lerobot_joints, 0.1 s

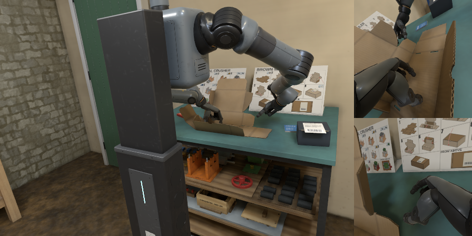R joints 40 49 -59 69 110 -26 15, 646 -191 49, -10 73 -67, 98 -2 -18, 36, tips 17 10 124, 27 82 125, 6 44 75, -13 40 67. L joints 23 39 -62 103 25 -46 23, 483 29 24, -1 1 -100, -70 72 2, 34, tips 17 -12 124, 27 -80 125, 6 -44 75, -13 -40 67. Torso joints 760. Base. Camera -665 -506 482, 79 53 -30, 53 -84 -10
{"right_j1.pos": 40.0, "right_j2.pos": 48.7, "right_j3.pos": -59.0, "right_j4.pos": 68.7, "right_j5.pos": 109.8, "right_j6.pos": -26.1, "right_j7.pos": 15.3, "right_grip.pos": 38, "right_thumb_x.pos": 16.6, "right_thumb_y.pos": 10.1, "right_thumb_z.pos": 123.6, "right_index_x.pos": 26.8, "right_index_y.pos": 82.2, "right_index_z.pos": 124.7, "right_middle_x.pos": 5.6, "right_middle_y.pos": 43.8, "right_middle_z.pos": 74.7, "right_ring_x.pos": -13.1, "right_ring_y.pos": 40.0, "right_ring_z.pos": 66.8, "left_j1.pos": 23.1, "left_j2.pos": 38.5, "left_j3.pos": -62.3, "left_j4.pos": 103.4, "left_j5.pos": 24.5, "left_j6.pos": -45.7, "left_j7.pos": 23.4, "left_grip.pos": 35, "left_thumb_x.pos": 16.7, "left_thumb_y.pos": -11.5, "left_thumb_z.pos": 123.5, "left_index_x.pos": 26.6, "left_index_y.pos": -80.4, "left_index_z.pos": 125.0, "left_middle_x.pos": 5.6, "left_middle_y.pos": -43.7, "left_middle_z.pos": 75.0, "left_ring_x.pos": -13.1, "left_ring_y.pos": -39.9, "left_ring_z.pos": 66.7, "t1.pos": 760.3, "forward.pos": 0.0, "left.pos": 0.0, "turn_left.pos": 0.0}

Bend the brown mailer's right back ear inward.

{"right_j1.pos": 40.0, "right_j2.pos": 44.7, "right_j3.pos": -59.8, "right_j4.pos": 65.5, "right_j5.pos": 108.8, "right_j6.pos": -25.4, "right_j7.pos": 15.3, "right_grip.pos": 38, "right_thumb_x.pos": 16.6, "right_thumb_y.pos": 10.1, "right_thumb_z.pos": 123.6, "right_index_x.pos": 26.5, "right_index_y.pos": 82.2, "right_index_z.pos": 124.7, "right_middle_x.pos": 5.6, "right_middle_y.pos": 43.9, "right_middle_z.pos": 74.3, "right_ring_x.pos": -13.3, "right_ring_y.pos": 40.6, "right_ring_z.pos": 66.6, "left_j1.pos": 23.0, "left_j2.pos": 38.5, "left_j3.pos": -62.3, "left_j4.pos": 103.5, "left_j5.pos": 24.3, "left_j6.pos": -45.7, "left_j7.pos": 23.4, "left_grip.pos": 36, "left_thumb_x.pos": 16.5, "left_thumb_y.pos": -11.4, "left_thumb_z.pos": 123.5, "left_index_x.pos": 26.5, "left_index_y.pos": -80.4, "left_index_z.pos": 125.1, "left_middle_x.pos": 5.6, "left_middle_y.pos": -43.5, "left_middle_z.pos": 75.2, "left_ring_x.pos": -13.1, "left_ring_y.pos": -39.5, "left_ring_z.pos": 66.8, "t1.pos": 760.4, "forward.pos": 0.0, "left.pos": 0.0, "turn_left.pos": 0.0}
